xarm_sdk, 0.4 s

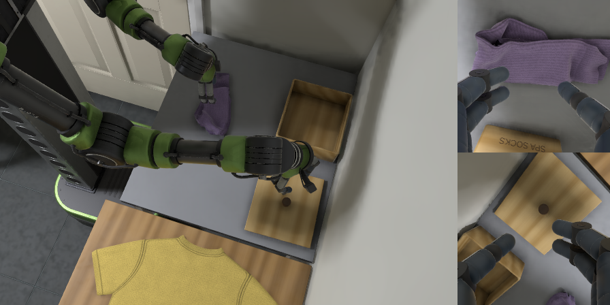R 702 -106 216, 17 0 -99, -68 -73 -12, 38, tips 0 -28 145, 12 27 146, -12 27 147. L 400 141 98, 13 -2 -99, -16 99 -5, 50, tips 0 34 146, 12 -33 147, -12 -33 147. Base. Camera 644 -492 1225, -11 37 -92, 95 30 1
right.set_servo_cartesian([702.4, -105.6, 215.9, -173.3, -7.1, -43.6])
right.set_gripper_position(258)
right.move_thumb(0.0, -28.3, 145.4)
right.move_index(11.5, 27.2, 146.4)
right.move_middle(-11.5, 26.8, 147.0)
left.set_servo_cartesian([399.9, 140.8, 98.3, -177.4, 7.2, -170.4])
left.set_gripper_position(340)
left.move_thumb(0.0, 34.3, 145.7)
left.move_index(11.5, -33.4, 146.7)
left.move_middle(-11.5, -33.0, 146.6)
base.move(0.0, 0.0, 0.0)

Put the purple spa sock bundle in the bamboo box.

right.set_servo_cartesian([702.5, -105.7, 215.8, -173.3, -7.1, -43.7])
right.set_gripper_position(257)
right.move_thumb(0.0, -28.6, 145.0)
right.move_index(11.5, 27.1, 146.4)
right.move_middle(-11.5, 26.7, 147.0)
left.set_servo_cartesian([396.7, 151.7, 101.7, -175.7, 7.7, -167.3])
left.move_thumb(0.0, 34.2, 145.7)
left.move_index(11.5, -33.3, 146.8)
left.move_middle(-11.5, -33.9, 146.9)
base.move(0.0, 0.1, 0.0)
